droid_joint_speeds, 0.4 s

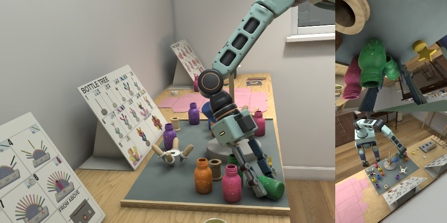R joints -38 68 14 69 19 63 49, 302 481 39, -55 15 -82, -26 -97 0, 43. Torso joints 413. Base. Camera 58 1218 458, 55 -79 -28, -83 -55 -8

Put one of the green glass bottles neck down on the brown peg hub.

[-0.15, -0.19, -0.10, 0.22, -0.08, -0.26, 0.12, 0.60, 0.000, 0.000, 0.000, 0.000]
